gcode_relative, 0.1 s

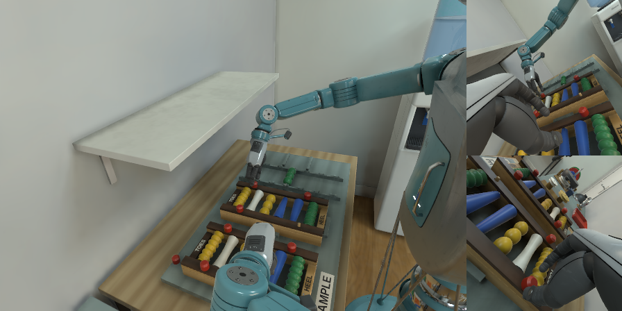R 581 -50 98, 12 3 -99, -1 100 3, 19, tips 19 23 125, 15 69 125, 7 44 75. L 419 283 171, -2 -44 -90, -31 86 -41, 17, tips 15 -25 124, 16 -70 126, 6 -43 74. Base. Camera 315 623 618, 39 -77 -50, -91 -42 -6

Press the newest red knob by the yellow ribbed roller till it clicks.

T1 G91 G1 X0.4 Y0.0 Z-4.0 A0.0 B0.0 C0.0 S16.3
T2 G91 G1 X0.0 Y0.0 Z0.0 A0.0 B0.0 C0.0 S17.0
